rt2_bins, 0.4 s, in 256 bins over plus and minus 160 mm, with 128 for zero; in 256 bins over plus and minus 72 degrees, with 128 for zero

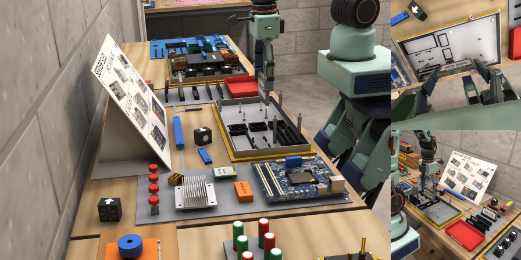R 350 160 135, 1 -1 -100, 0 -100 1, 99. Base. Camera 638 1328 511, -7 -91 -40, -99 10 -6

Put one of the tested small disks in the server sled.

0 112 206 114 128 128 128 87 128 128 128
